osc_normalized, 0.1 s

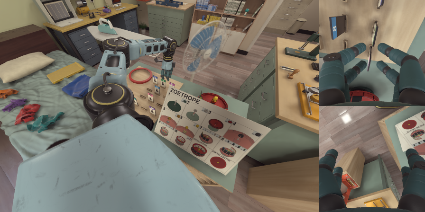R 418 -215 355, 0 0 -100, 0 100 0, 112, tips 19 -66 131, 19 66 131, -19 66 131, -19 -66 131. L 455 561 130, 0 -1 -100, 81 59 -1, 18, tips 18 17 131, 19 -17 131, -19 -17 131, -19 17 131. Base. Head 59 54. Camera 92 64 624, 30 50 -81, 85 -52 0

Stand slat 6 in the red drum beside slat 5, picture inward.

[0.000, 0.000, 0.000, 0.000, 0.000, 0.000, -1.00, 0.000, 0.000, 0.000, 0.000, 0.000, 0.000, 0.000, 0.000, 0.000, 0.000, 0.000, 0.000, -0.008, 0.029, -0.004, 0.001, -0.003, -0.046, 0.67, 0.000, 0.000, 0.000, 0.000, 0.000, 0.000, 0.000, 0.000, 0.000, 0.000, 0.000, 0.000, 0.000, 0.000, 0.000, 0.000, 0.000]
